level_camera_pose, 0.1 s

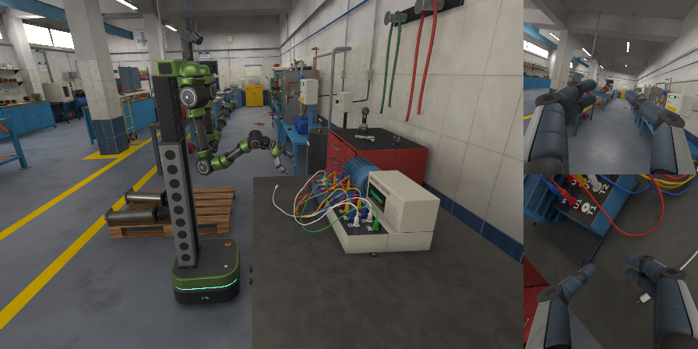R 134 472 1343, 56 78 -28, -72 29 -63, 40, tips 0 -29 146, 12 28 147, -12 28 147. L -293 203 2399, -24 -42 88, 97 -11 21, 40, tips 0 29 146, 12 -28 147, -12 -28 146. Base. Camera 1531, -1 35 94, 100 3 0
R534618586556578472428529437040t500500500i500500500m500500500 L427551850476458588597489521040t500500500i500500500m500500500 B500500500

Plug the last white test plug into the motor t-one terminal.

R522623588533593484410526464040i500501500
